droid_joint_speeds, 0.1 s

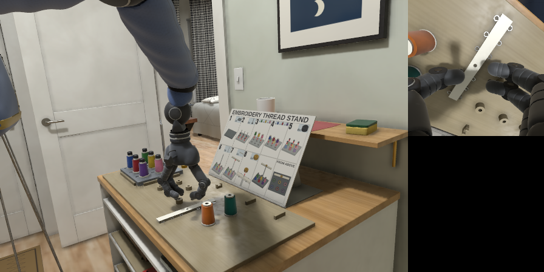R joints 86 54 -113 115 -67 -13 22, 612 -329 59, -1 0 -100, -60 80 0, 32, tips 0 -28 158, 15 26 160, -15 27 160. Torso joints 825. Camera 344 -1099 422, 40 89 -21, 90 -42 -8

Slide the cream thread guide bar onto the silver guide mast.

[-0.13, 0.02, 0.11, -0.05, -0.02, -0.03, 1.02, 0.79, 0.000, 0.000, 0.000, 0.000, 0.000, 0.000, 0.000, 0.000, 0.000, 0.000]
